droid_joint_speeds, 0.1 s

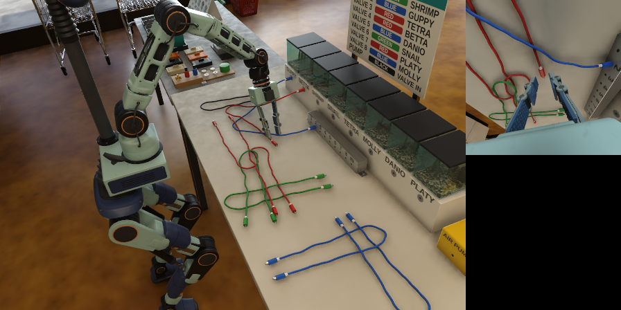R joints 2 29 8 106 -32 49 110, 520 -52 60, 5 -34 -94, 99 13 0, 30. Torso joints 271. Base. Camera 72 -1158 929, 19 75 -63, 94 -33 -10

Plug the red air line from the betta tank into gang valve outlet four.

[0.00, 0.05, -0.01, -0.01, -0.02, -0.03, 0.02, 0.78, 0.000, 0.000, 0.000, 0.00]
